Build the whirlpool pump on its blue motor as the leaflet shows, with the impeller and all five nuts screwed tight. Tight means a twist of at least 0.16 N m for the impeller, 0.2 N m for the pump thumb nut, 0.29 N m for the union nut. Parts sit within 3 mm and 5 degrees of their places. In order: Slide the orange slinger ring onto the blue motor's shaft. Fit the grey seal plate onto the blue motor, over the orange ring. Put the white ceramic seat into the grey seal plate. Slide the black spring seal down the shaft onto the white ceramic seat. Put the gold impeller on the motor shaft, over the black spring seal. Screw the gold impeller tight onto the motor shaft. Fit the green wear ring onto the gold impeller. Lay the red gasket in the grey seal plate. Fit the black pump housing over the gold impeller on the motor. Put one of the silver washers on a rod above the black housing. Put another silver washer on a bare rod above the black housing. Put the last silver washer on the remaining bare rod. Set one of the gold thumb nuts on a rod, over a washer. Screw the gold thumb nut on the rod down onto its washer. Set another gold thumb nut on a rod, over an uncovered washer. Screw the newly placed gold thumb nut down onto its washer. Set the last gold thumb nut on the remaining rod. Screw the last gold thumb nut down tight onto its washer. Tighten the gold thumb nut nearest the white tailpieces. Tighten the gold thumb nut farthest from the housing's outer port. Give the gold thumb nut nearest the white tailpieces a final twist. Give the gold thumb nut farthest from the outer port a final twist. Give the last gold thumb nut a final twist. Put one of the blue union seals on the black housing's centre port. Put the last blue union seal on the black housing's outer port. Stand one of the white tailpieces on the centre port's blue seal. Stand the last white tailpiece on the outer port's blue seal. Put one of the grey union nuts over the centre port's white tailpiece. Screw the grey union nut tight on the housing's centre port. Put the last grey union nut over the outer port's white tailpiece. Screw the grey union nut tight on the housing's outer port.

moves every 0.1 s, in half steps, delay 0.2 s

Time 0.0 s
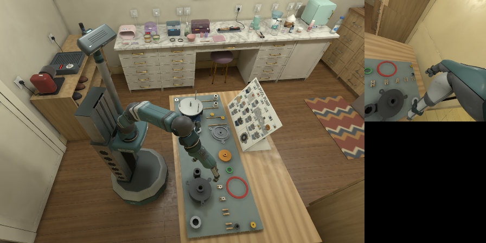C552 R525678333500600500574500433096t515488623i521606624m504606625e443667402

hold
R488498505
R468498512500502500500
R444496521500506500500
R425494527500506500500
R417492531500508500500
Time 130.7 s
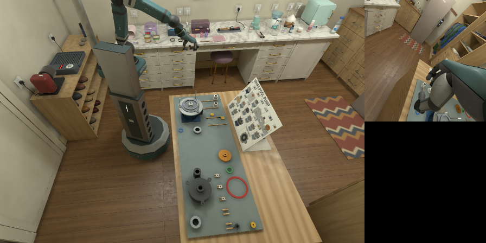C552 R515676559500600500599500488023t516520607i516573608m506544574e404594569

B459497563
B462497559
B465497555
B468497550
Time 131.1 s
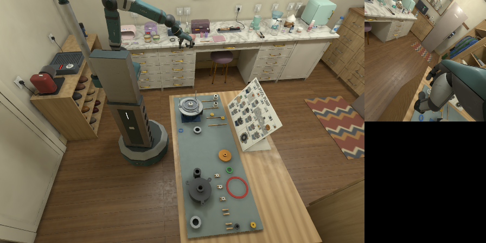C552 R509676566500600500600500508023t516520607i516573608m506544574e397594552

B471498543
R501500501 B475498537
B478498532
R500500500 B482499526
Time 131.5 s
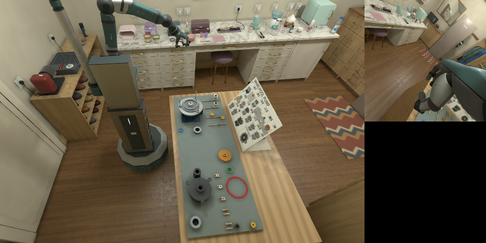C552 R502676571500600500597500525023t516520607i516573608m506544574e395594538

B486499519
B490499515
R501500501 B494499510
B497499505
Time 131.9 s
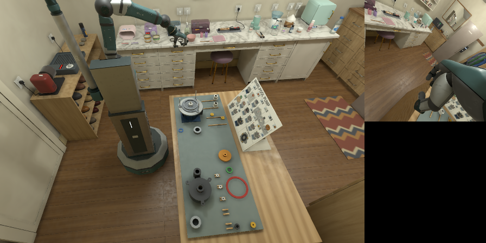C552 R499676572500600500594500534023t516520607i516573608m506544574e394594531

B491499502
B478499501
B464499496
B453500492
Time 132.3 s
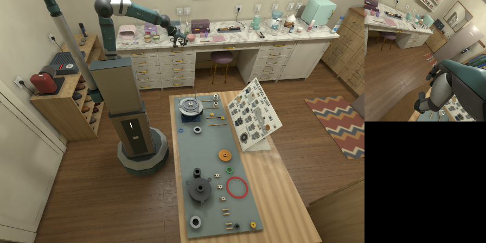C552 R498676573500600500593500536023t516520607i516573608m506544574e395594528

B446500490
B443501491
B446501491
B453501492
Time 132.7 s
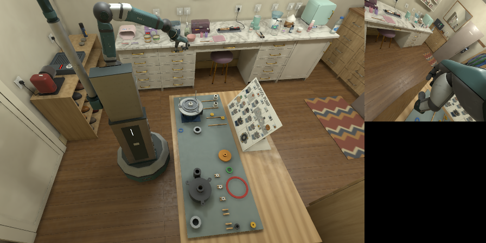C552 R502676554500600500593500537023t516520607i516573608m506544574e399594509

B465501494
B480501495
hold
hold
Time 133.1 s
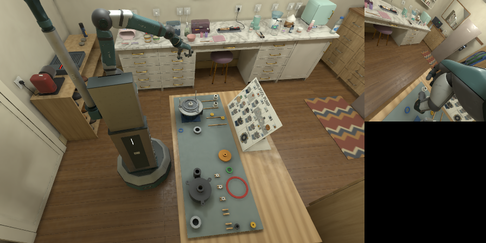C552 R507676533500600500593500536023t516520607i516573608m506544574e403594489

B499501502
R500500497 B497501502
B496501502
B496501501
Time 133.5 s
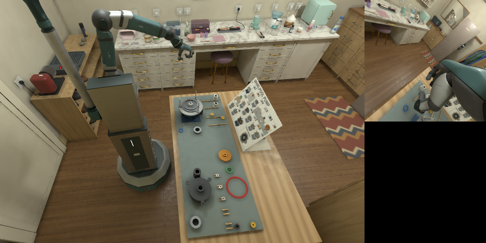C552 R507676531500600500594500535023t516520607i516573608m506544574e404594487

B495501501
B494501500
B493501500
B493501500
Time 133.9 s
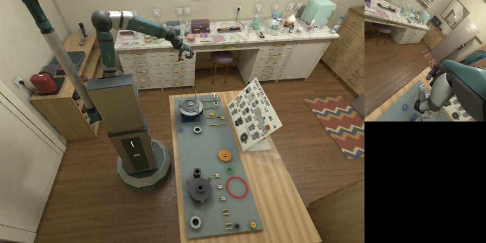C552 R508676529500600500593500536023t516520607i516573608m506544574e404594485

B492501501
B491501501
B491501500
B490501500
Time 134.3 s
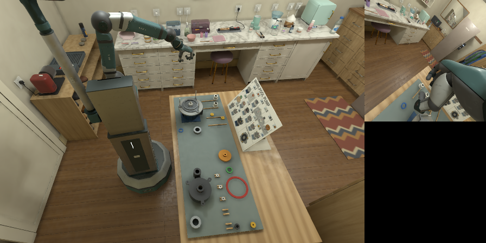C552 R508676526500600500593500536023t516520607i516573608m506544574e405594482

B490501500
B490501501
B489501501
B489501501
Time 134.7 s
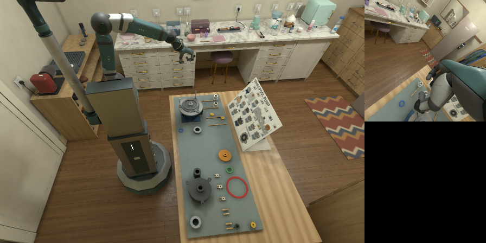C552 R509676522500600500594500535023t516520607i516573608m506544574e406594478

B489501501
B490501501
B490501501
B490501501
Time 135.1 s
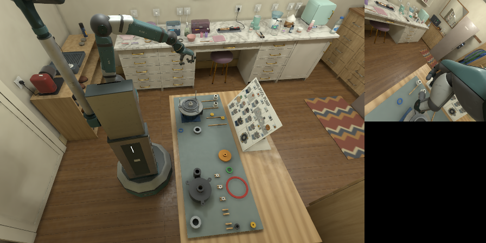C552 R510676517500600500594500535023t516520607i516573608m506544574e407594474

B489501501
B490501501
B491501501
B491501500
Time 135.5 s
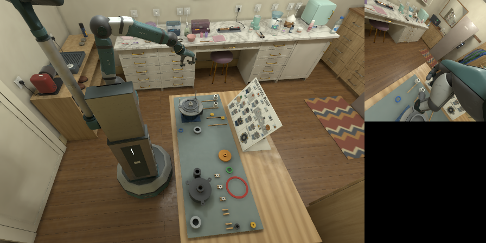C552 R511676512500600500594500535023t516520607i516573608m506544574e407594469

B492501500
B493501500
B493501500
B494501500
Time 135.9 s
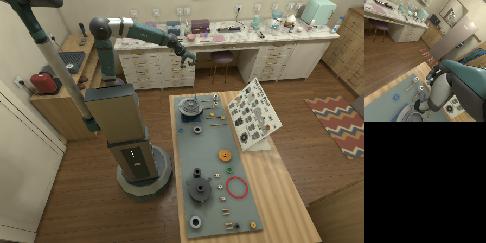C552 R512676509500600500594500535023t516520607i516573608m506544574e408594465

B495501500
B495501500
B496501499
B498501500
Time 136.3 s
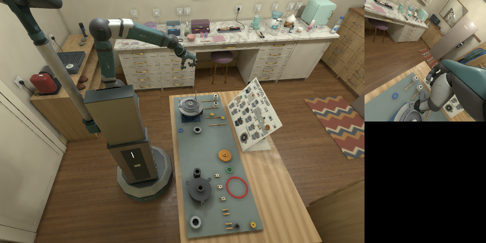C552 R512676506500600500593500536023t516520607i516573608m506544574e409594463

B499501499
hold
hold
B500500500
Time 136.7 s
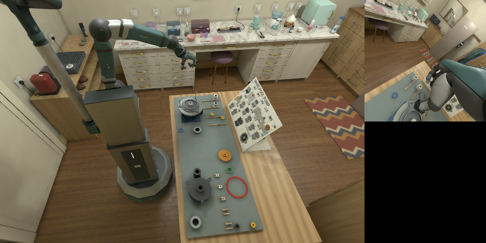C552 R512676505500600500593500536023t516520607i516573608m506544574e409594462

hold
hold
hold
hold
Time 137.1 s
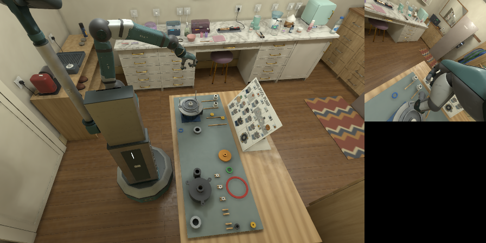C552 R512676505500600500593500536023t516520607i516573608m506544574e409594462

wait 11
B498500492
B493500477
R501500499 B487500457
B482501442
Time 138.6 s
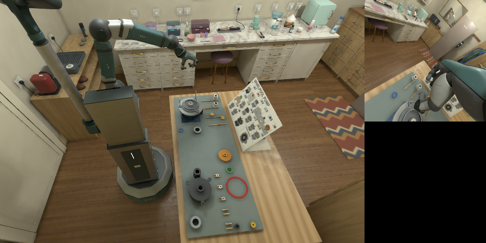C552 R513676504500600500594500535023t516520607i516573608m506544574e409594461

R501500499 B477501432
B474500428
B475500431
B483498451
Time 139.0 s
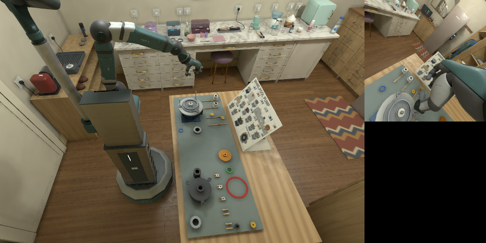C552 R521676484500600500598500521023t516520607i516573608m506544574e411594457

B495498478
B498498494
R500500506 B487498501
B471498502
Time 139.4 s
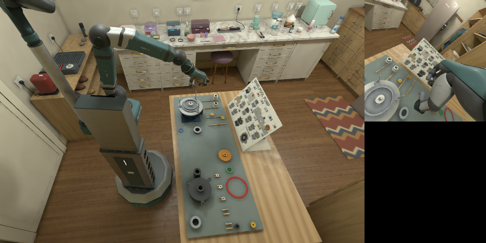C552 R525676460500600500600500508023t516520607i516573608m506544574e414594447

B457498497
B450498495
B451499495
B459499494
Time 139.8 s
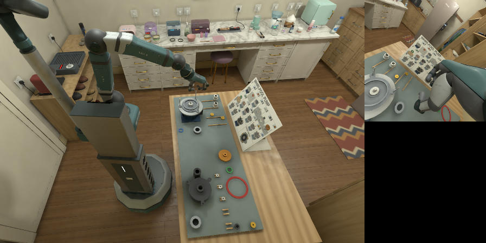C552 R524676450500600500600500510023t516520607i516573608m506544574e413594436

B472499494
B488499493
B498499490
B501499486
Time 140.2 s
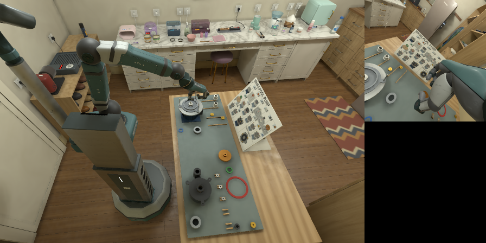C552 R523676431500600500600500509023t516520607i516573608m506544574e412594418

B500499478
R500500494 B500499467
B500499457
B500499449
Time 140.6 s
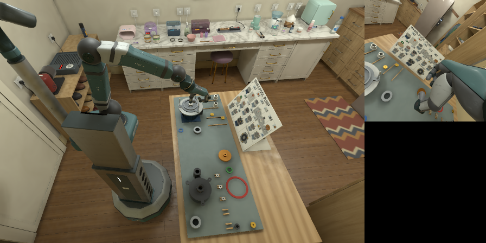C552 R525676424500600500600500503023t516520607i516573608m506544574e412594417

R500500500 B500499441
R499500496 B500499434
B499499429
B499499425
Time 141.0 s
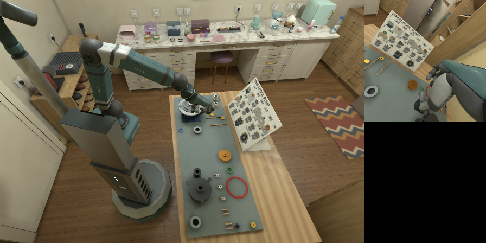C552 R527676404500600500599500487023t516520607i516573608m506544574e415594416

B500499421
B500499420
B499499421
B499499423
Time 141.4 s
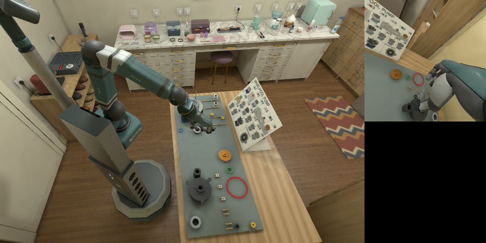C552 R524676375500600500593500464023t516520607i516573608m506544574e418594413

B499499425
B499498429
B498498434
B498498441
